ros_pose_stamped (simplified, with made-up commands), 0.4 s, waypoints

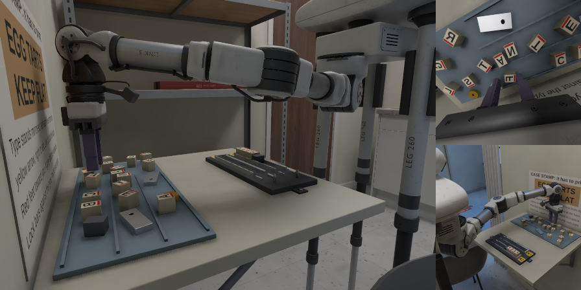R 900 -54 62, 0 0 -100, 23 97 0, 35. Base. Camera 913 515 194, -45 -87 -20, -88 47 -2
pose: {position: {x: 0.8997, y: -0.0539, z: 0.0617}, orientation: {x: -0.116, y: -0.993, z: 0.002, w: 0.002}}
gripper: {position: 0.0351}
base: {forward: 0.0000, left: 0.0000, turn_left: 0.000}

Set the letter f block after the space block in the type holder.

pose: {position: {x: 0.9086, y: -0.0542, z: 0.0552}, orientation: {x: -0.138, y: -0.990, z: 0.002, w: -0.002}}
base: {forward: 0.0000, left: -0.0002, turn_left: 0.000}
